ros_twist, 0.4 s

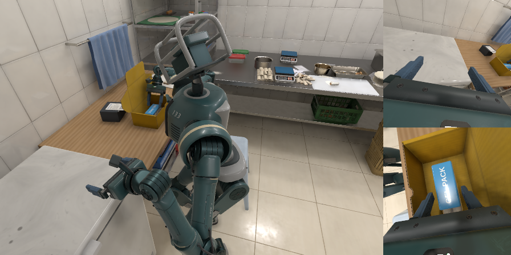R 196 -444 75, 27 47 -84, 87 -49 1, 66. L 367 259 259, 68 -64 -34, -68 -74 3, 110. Base. Camera 203 747 753, -16 -79 -59, -98 21 -2

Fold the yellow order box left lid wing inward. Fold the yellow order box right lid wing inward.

right_twist: {linear: {x: -0.072, y: -0.001, z: 0.143}, angular: {x: 0.00, y: 0.00, z: 0.00}}
right_gripper: {position: 0.066}
left_twist: {linear: {x: 0.000, y: 0.000, z: 0.000}, angular: {x: 0.00, y: 0.00, z: 0.00}}
left_gripper: {position: 0.110}
cmd_vel: {linear: {x: 0.000, y: 0.000}, angular: {z: 0.000}}
